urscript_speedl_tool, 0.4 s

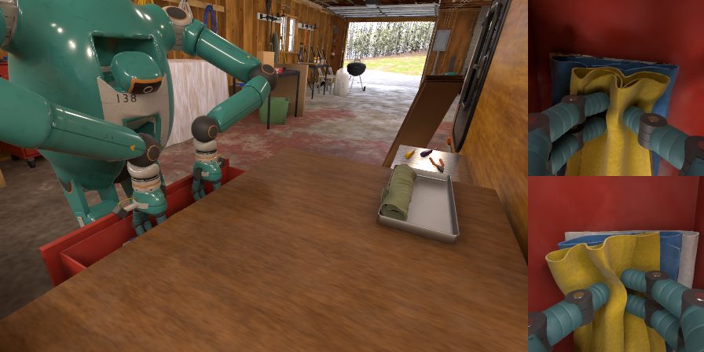R -255 439 569, -1 100 0, -87 -1 49, 9, tips 0 -14 144, 12 12 145, -12 12 145. L -152 437 745, 0 100 0, 87 0 -50, 12, tips 0 14 145, 12 -13 146, -12 -15 146. Base. Camera 1138, 1 41 91, 100 -3 0

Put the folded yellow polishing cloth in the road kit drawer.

speedl(in_tool([0.000, -0.002, -0.005, 0.00, 0.00, 0.00]), a=5) # right
rq_move(229) # right
set_thumb([0.000, 0.000, 0.000]) # right
set_index([0.000, 0.000, 0.000]) # right
set_middle([0.000, 0.000, 0.000]) # right
speedl(in_tool([-0.001, 0.001, -0.007, 0.00, 0.00, 0.00]), a=5) # left
rq_move(227) # left
set_thumb([0.000, 0.000, 0.000]) # left
set_index([0.000, 0.000, 0.000]) # left
set_middle([0.000, 0.000, 0.000]) # left
set_base([0.000, 0.000, 0.000])
